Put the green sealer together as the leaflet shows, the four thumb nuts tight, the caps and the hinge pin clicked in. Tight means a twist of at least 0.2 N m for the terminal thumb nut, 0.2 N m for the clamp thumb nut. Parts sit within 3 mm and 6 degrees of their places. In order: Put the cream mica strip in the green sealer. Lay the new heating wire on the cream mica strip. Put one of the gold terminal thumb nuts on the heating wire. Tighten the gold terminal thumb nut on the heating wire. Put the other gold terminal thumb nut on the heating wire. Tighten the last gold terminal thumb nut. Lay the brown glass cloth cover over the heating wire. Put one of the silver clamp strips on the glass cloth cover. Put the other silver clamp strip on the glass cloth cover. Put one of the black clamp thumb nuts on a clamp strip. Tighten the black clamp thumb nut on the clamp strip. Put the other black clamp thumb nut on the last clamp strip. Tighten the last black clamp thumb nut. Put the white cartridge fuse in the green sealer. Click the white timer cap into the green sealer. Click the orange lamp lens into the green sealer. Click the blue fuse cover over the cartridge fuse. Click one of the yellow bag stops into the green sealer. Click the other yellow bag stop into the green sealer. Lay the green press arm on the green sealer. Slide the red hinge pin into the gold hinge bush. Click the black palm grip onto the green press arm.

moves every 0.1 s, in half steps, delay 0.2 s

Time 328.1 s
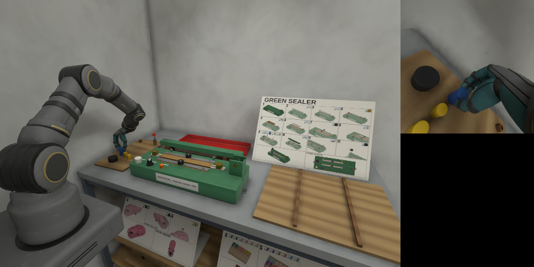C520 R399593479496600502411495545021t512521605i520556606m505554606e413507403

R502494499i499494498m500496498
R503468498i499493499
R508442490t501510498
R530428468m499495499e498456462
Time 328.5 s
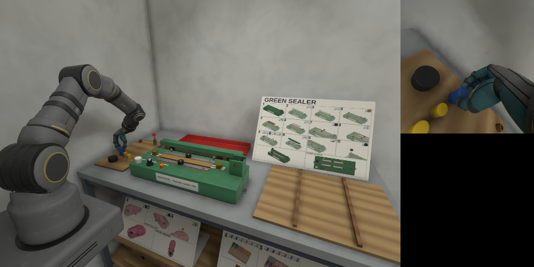C520 R399593479496600502411495545018t513524604i520555605m506554605e413507403

R555434441t501511497i499493498
R577446418t501512497
R588456406t501514496i499492498m500495498
R592460402498502501500
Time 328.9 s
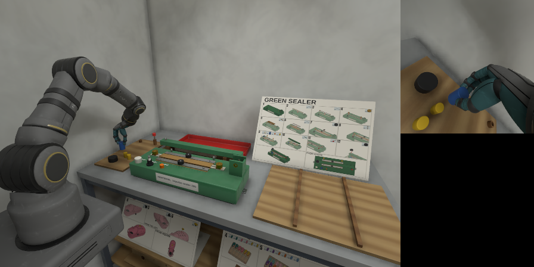C520 R403583475496600503411495545018t512524605i520555606m505554605e412501398

R594462401
R594462401t502514496
R594464401
R594464401
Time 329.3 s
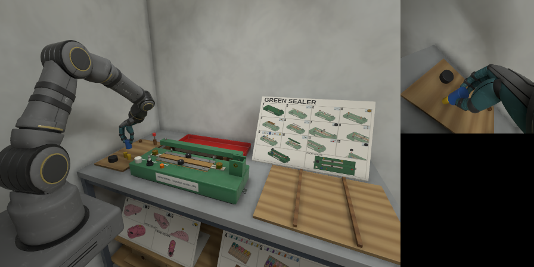C520 R417576459495600503411495546018t512524604i520555606m505553605e416492387

R594464401
R594464401
R590468405
R573488420499500498500
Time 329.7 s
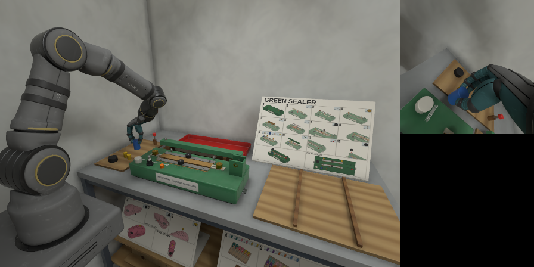C520 R432570443495600503412495546018t512524604i520555606m505553605e418488377

R555510443
R531520467
R515514486498500501500
hold
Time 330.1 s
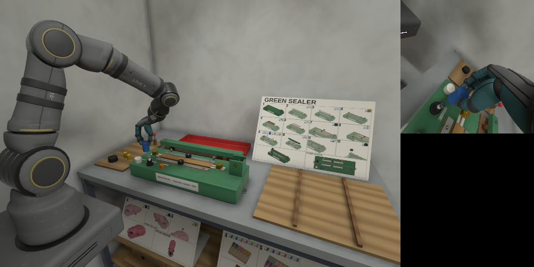C520 R445567429496600503412495546018t512524604i520555606m505553605e420486372

R502500499
hold
hold
R501504502499500503500
R501506502498500504500
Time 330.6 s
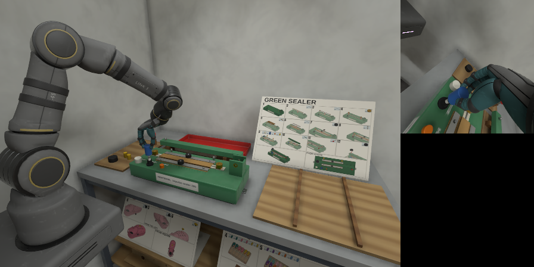C520 R447569427495600502412495547018t512524604i520555606m505553605e421486372

R501510502
R501514502
R501516502
R501518502
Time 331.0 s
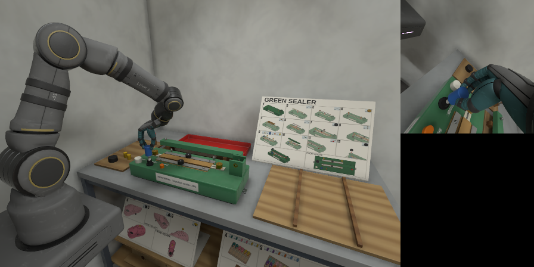C520 R447570428494600501412494547018t512524604i520555606m505553605e422487373

R500518500
R502516499
R502514499e500504512
R503512501
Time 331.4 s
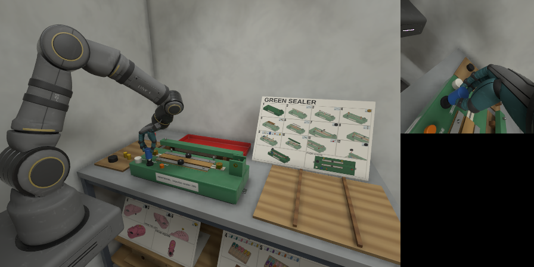C520 R447573428494600501412494546018t512524604i520555606m505553605e423488375

R501510502
R500510500
R500512500
R500514500
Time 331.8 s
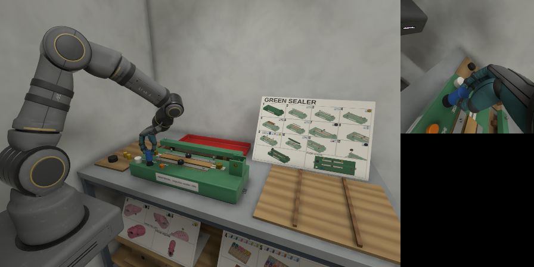C520 R447575428494600501412494547018t512524604i520555606m505553605e423488376

R500516500
R500516500
hold
hold
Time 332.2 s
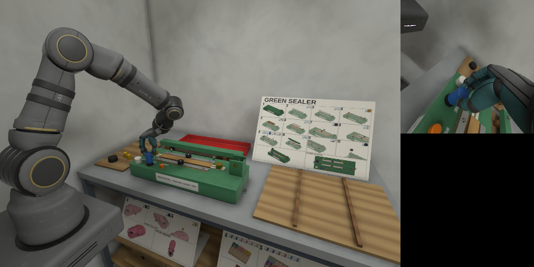C520 R447577428494600501412494547018t512524604i520555606m505553605e423489377

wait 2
Rt501507498i499496498m500498499
Rt501500500i500499500m500499500
Rt500499500i500501500m500501500
Rt500499500i500502500m500502500
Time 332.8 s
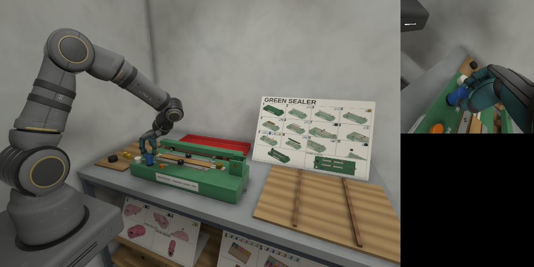C520 R447579428494600501412494547018t512524604i520555606m505554605e424489378

Rt500498500i500502500m500503500
Rt500498500i500503500m500503500
Rt500497500
Rt500499500i500502500m500502500
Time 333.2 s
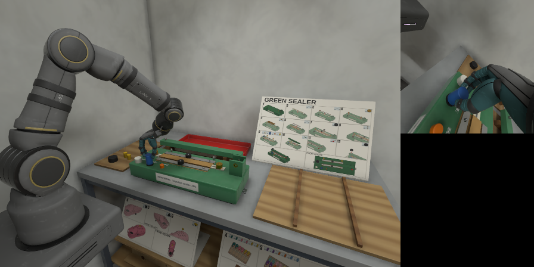C520 R447578428494600501412494547022t513521605i520557606m505556605e424489378

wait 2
Ri500499500
R503498501
R502488499
R502474499
R499470498
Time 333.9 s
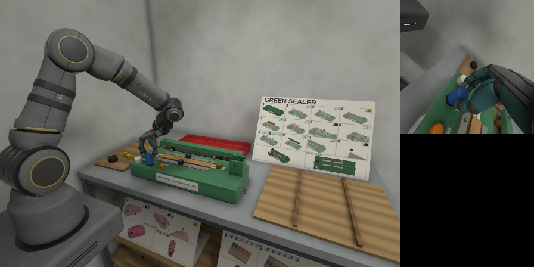C520 R447578428494600501412494547027t513520605i520559606m505558605e424489378

R500478500
R500490500
hold
hold
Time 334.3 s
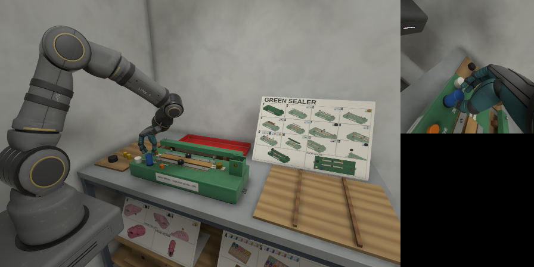C520 R447575428494600501412494547026t513520605i520558606m505558605e423488376

Rt500503500i500495500m500497500
Rt500509500i500493500m500492500
R500502500t500506500i500493499
Rt500505500i500493499
R500504500t500505500m500496500
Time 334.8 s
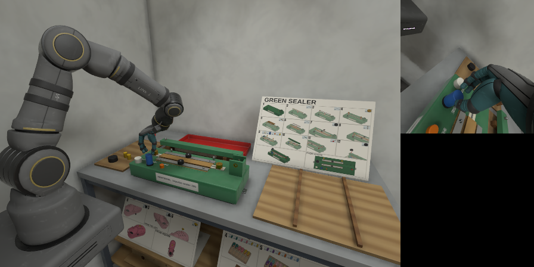C520 R447574428494600501412494547021t513522605i520555606m505556605e423488376

Rt500504498m500499499
R502506499t500502500m500498500
R502508499t500502499m500499499
R503512501t501507498i499497499m500496499
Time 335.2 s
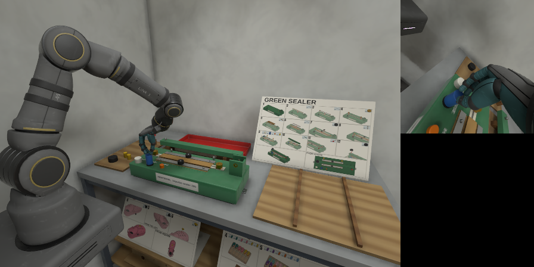C520 R446575428494600501412494547007t513529604i520548605m505550605e423488376

R501516502t500499500i500501500m501500500
R501522502t500504499i499498500m500499500
R498526501t500504499i500498500m500499500
hold
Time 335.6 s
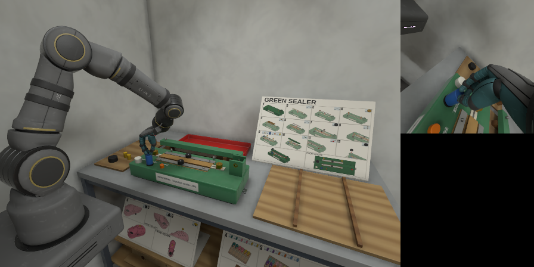C520 R447576427494600502412494547004t513531604i520547605m505547604e423488376

hold
R499512503
R499498503
R499480503
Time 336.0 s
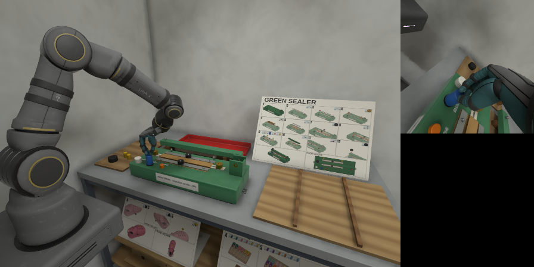C520 R447576427494600502412494547004t513530604i520546605m505546604e423488377

R498466501
R500466500t500499501i500502501m500502501
R502478499
hold
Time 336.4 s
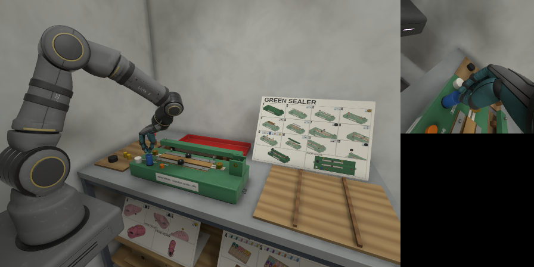C520 R446573428494600501412494547000t513534603i520546605m505546604e422488375

Ri500501500
hold
hold
R479508522500516500500t500495500i500506500m500505500
R456516548500534500500t500489500i500511500m500511500
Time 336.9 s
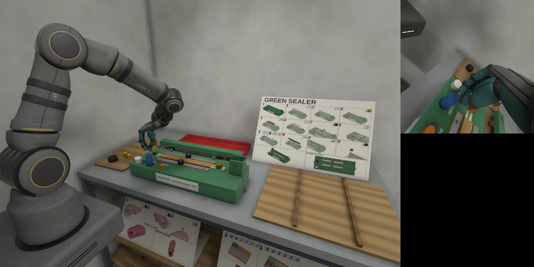C520 R447571428494600501412494547005t513530604i520548606m505548605e422487374

R430524573502554499500t500489500i500511500m500511500
R418528588501566497500t500492500m500508500
R410530595501572497500
R407532597500574500500
